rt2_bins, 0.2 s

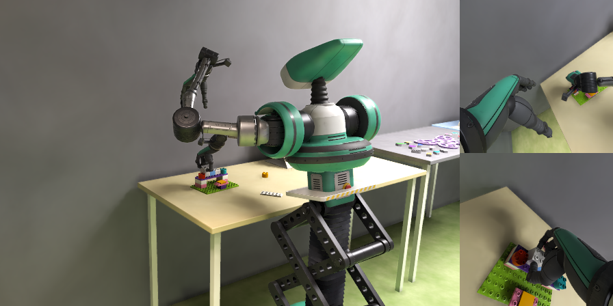R 626 145 823, 0 -1 -100, 99 12 0, 20, tips 17 22 107, 17 69 108, 6 45 63, -10 43 56, -22 42 51. L 489 263 1164, 0 0 -100, -100 0 0, 96, tips 15 12 123, 21 -106 124, 4 -106 125, -13 -107 122, -28 -104 102. Base. Camera -1095 1210 1428, 79 -56 -25, -57 -82 2

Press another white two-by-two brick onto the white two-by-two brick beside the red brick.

0 125 124 145 128 128 127 180 127 123 129 127 134 128 128 128 131 128 127 129 128 128 130 128 128 128 128 128 128 0 128 128 128 128 128 128 128 128 128 128 128 128 128 128 128 128 128 128
